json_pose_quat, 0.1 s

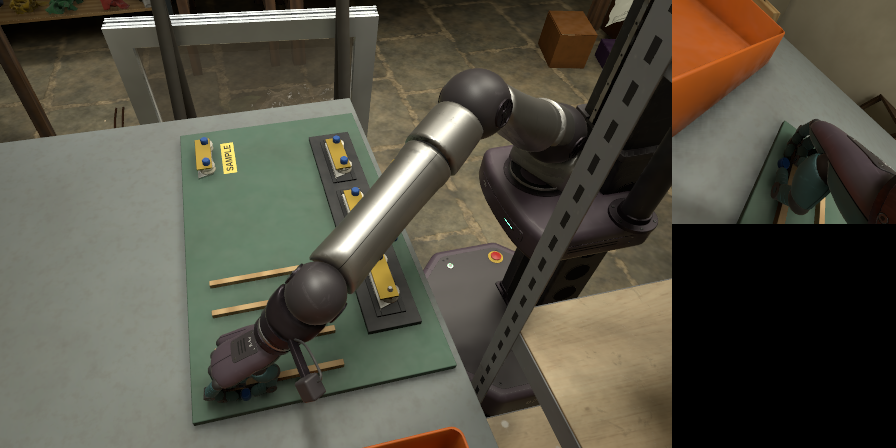R 711 343 12, 0 1 -100, 100 0 0, 8, tips 17 31 106, 18 63 107, 6 43 74, -10 40 66, -22 39 59. Base. Camera 655 669 737, -15 -65 -75, -97 23 1
{"arm": {"position": [0.711, 0.343, 0.012], "rotation": [0.002, -0.706, -0.708, -0.002], "gripper": 0.008, "thumb": [0.017, 0.031, 0.106], "index": [0.018, 0.063, 0.107], "middle": [0.006, 0.043, 0.074], "ring": [-0.010, 0.040, 0.066], "little": [-0.022, 0.039, 0.059]}, "base": [0.000, 0.000, 0.000]}

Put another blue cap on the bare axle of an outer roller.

{"arm": {"position": [0.711, 0.342, 0.010], "gripper": 0.007, "thumb": [0.017, 0.031, 0.107], "index": [0.018, 0.063, 0.108], "little": [-0.021, 0.039, 0.059]}}
